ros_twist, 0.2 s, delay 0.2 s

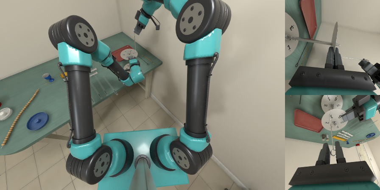R 724 -27 333, 7 50 -86, -99 16 1, 18. L 662 35 166, 97 23 -1, 1 0 100, 1. Camera 37 -5 664, 50 -4 -86, -8 -100 0

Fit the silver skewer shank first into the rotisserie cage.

right_twist: {linear: {x: 0.000, y: -0.001, z: -0.005}, angular: {x: 0.00, y: 0.00, z: 0.00}}
right_gripper: {position: 0.000}
left_twist: {linear: {x: 0.000, y: 0.000, z: 0.000}, angular: {x: 0.00, y: 0.00, z: 0.00}}
left_gripper: {position: 0.000}
